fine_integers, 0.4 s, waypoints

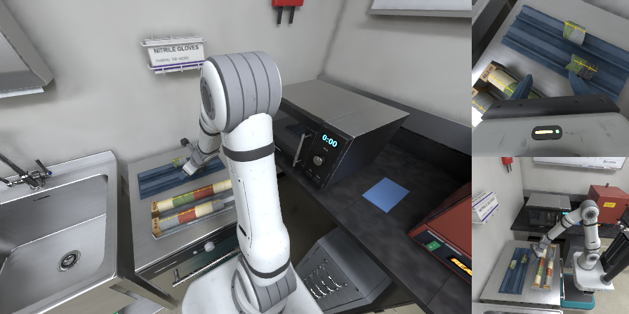R 557 59 115, 50 33 -81, 55 -84 0, 74. Base. Camera -3 111 673, 65 -35 -67, -47 -88 0
55696,5876,11504,-27074,-8083,-8897,7395,0,0,0

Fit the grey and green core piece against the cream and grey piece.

61636,8311,11032,-29540,-1466,-9701,7394,-7,0,3
